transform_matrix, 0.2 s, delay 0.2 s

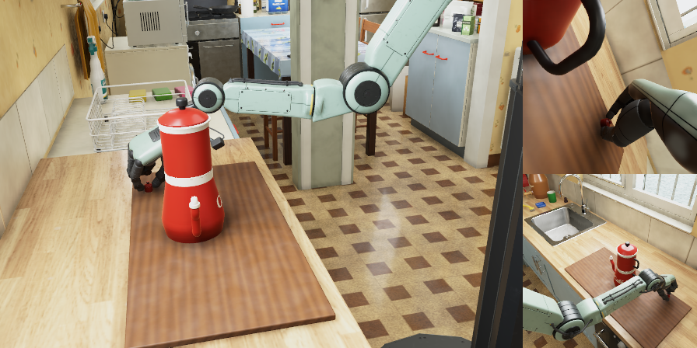R 776 134 32, 33 -28 -90, 74 66 7, 7, tips 19 38 148, 21 76 150, 8 52 89, -13 48 80. Camera 299 1202 538, 17 -90 -40, -98 -17 -4
matrix: -0.581 0.745 0.328 0.776 0.694 0.664 -0.279 0.134 -0.425 0.066 -0.903 0.032; gripper: 0.007; thumb: 0.019 0.038 0.148; index: 0.021 0.076 0.150; middle: 0.008 0.052 0.089; ring: -0.013 0.048 0.080

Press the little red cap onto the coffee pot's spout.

matrix: -0.581 0.745 0.329 0.776 0.694 0.664 -0.278 0.134 -0.425 0.067 -0.903 0.032; gripper: 0.000; thumb: 0.020 0.044 0.147; index: 0.021 0.070 0.148; middle: 0.008 0.052 0.087; ring: -0.013 0.048 0.077
